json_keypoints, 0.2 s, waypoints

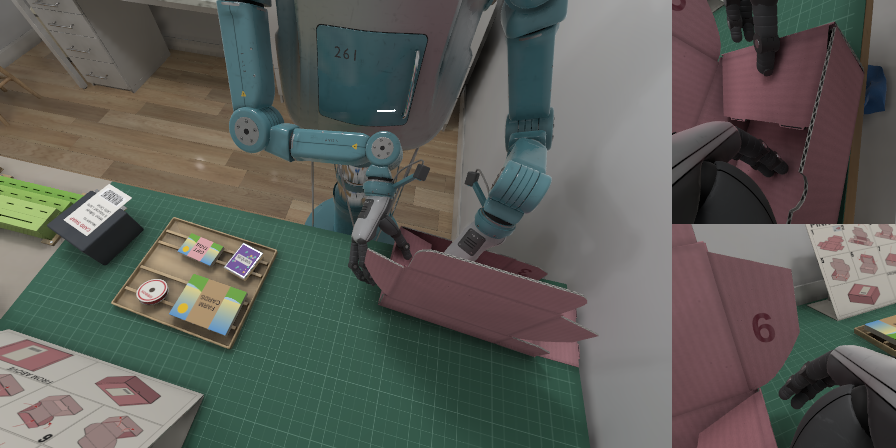R 434 95 75, 52 55 -65, 70 -71 -3, 76, tips 18 2 125, 21 92 126, 4 94 125. L 392 249 31, -9 29 -95, -73 63 26, 94, tips 17 8 122, 20 -95 127, 4 -105 126. Base. Camera 688 26 630, -51 -7 -86, -16 99 1
{"right": {"points": [371.0, 29.2, 153.2, 400.1, 128.9, 76.5, 467.3, 60.9, 73.2], "thumb": [17.8, 2.2, 125.3], "index": [21.0, 92.1, 125.9], "middle": [4.1, 93.6, 125.3]}, "left": {"points": [401.8, 214.4, 145.6, 350.0, 285.2, 45.9, 433.0, 213.5, 16.6], "thumb": [16.6, 8.5, 121.8], "index": [20.5, -94.9, 126.5], "middle": [4.3, -105.2, 125.5]}, "base": [0.0, 0.0, 0.000]}

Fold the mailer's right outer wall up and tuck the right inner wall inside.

{"right": {"points": [367.1, 42.4, 169.4, 403.6, 114.7, 77.4, 440.6, 81.8, 79.7], "thumb": [16.7, 33.7, 122.2], "index": [20.2, 71.7, 125.6], "middle": [4.1, 82.8, 124.7]}, "left": {"points": [403.7, 213.9, 131.7, 346.8, 287.8, 36.7, 430.1, 216.0, 1.2], "thumb": [16.2, 7.8, 121.9], "index": [23.4, -96.8, 126.4], "middle": [3.3, -109.2, 125.5]}, "base": [-0.1, -0.1, 0.000]}
